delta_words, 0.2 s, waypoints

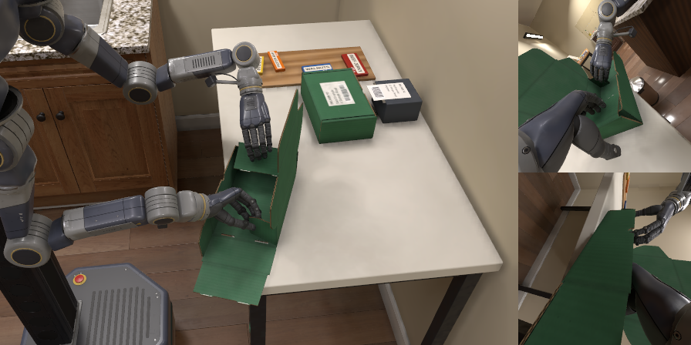R -19 935 762, 75 61 -24, 33 -4 94, 0, tips 10 40 124, 21 52 126, 4 52 124, -13 50 121, -28 49 109. L -11 900 994, 19 96 -21, 2 21 98, 78, tips 15 0 125, 21 -94 125, 4 -92 125, -12 -94 122, -28 -95 107. Base. Camera 973, 0 71 71, 100 0 0

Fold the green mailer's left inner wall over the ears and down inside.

R down 7 tipleft 1t507530486i498478489m500495498r501496498l500500500 L down 1 away 1 tipaway 0 open 1t500499500i500501500m500499500r500500500l500500500 B500500500
